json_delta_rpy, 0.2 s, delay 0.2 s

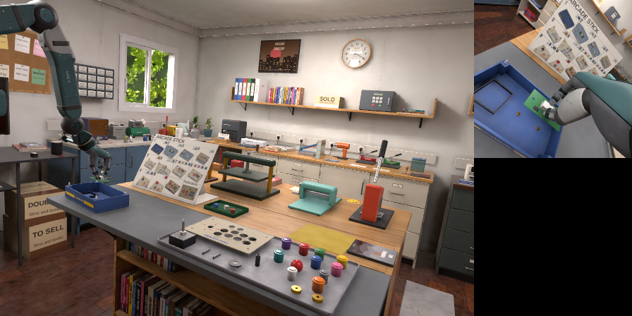R 115 525 124, 0 0 -100, 13 99 0, 0, tips 16 39 124, 16 62 125, 7 45 63. Base. Camera 1209 -253 452, -50 85 -16, 85 52 9

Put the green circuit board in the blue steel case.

{"arm": {"position": {"x": 2.5, "y": -1.6, "z": -29.4}, "rotation": {"roll": 0.8, "pitch": -0.4, "yaw": -0.6}}}
